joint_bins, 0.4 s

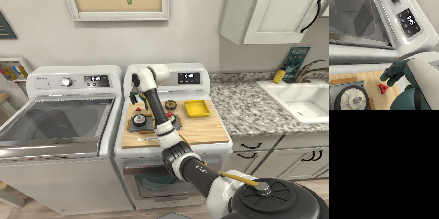R joints 43 8 97 19 -102 -13, 586 -242 1114, 4 -2 -100, 94 33 3, 69, tips 15 5 125, 24 89 126, 6 88 126, -10 40 66, -21 39 59. Torso joints 431. Base. Head -33 40. Camera 65 -48 1544, 64 -41 -65, -54 -84 0

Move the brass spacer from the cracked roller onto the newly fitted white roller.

146 177 92 187 137 100 113 128 137 128 128 117 128 128 121 128 128 128 128 128 128 128 128 128 128 128 128 128
